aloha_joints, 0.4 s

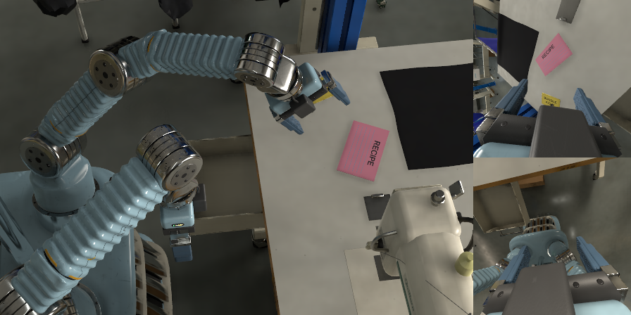R joints -14 2 23 74 -19 115 31, 344 -167 921, 0 0 -100, 0 -100 0, 94. L joints -30 36 13 44 -46 87 -49, 619 53 899, 54 7 -84, -82 -17 -55, 94. Torso joints 209. Camera 385 -675 1964, 5 52 -85, 99 -11 -1
[-0.515, 0.623, 0.223, 0.761, -0.795, 1.516, -0.860, 1.00, -0.250, 0.041, 0.399, 1.288, -0.325, 2.011, 0.541, 1.00, 0.209]

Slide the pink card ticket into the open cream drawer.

[-0.315, 0.613, 0.371, 0.906, -0.704, 1.067, -1.293, 1.00, -0.251, 0.042, 0.399, 1.287, -0.325, 2.012, 0.541, 1.00, 0.209]
